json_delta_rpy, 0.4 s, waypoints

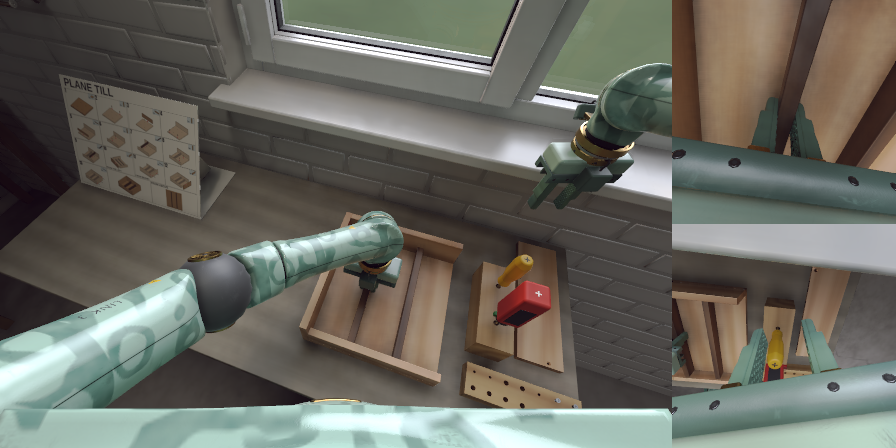R 469 -390 260, 0 0 -100, 0 -100 0, 38. L 405 -76 33, 0 0 -100, -33 -94 0, 14. Base. Head 0 55. Camera 109 0 703, 57 0 -82, 0 -100 0

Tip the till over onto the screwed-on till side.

{"right": {"position": {"x": 0.0, "y": 0.0, "z": 0.1}}, "left": {"position": {"x": 0.1, "y": 2.5, "z": 11.9}, "rotation": {"roll": -5.6, "pitch": 2.2, "yaw": -0.1}, "grip": 0.00}, "base": {"forward": 0.1, "left": -0.1, "turn_left": 0.0}, "head": {"pan": -0.1, "tilt": 0.0}}
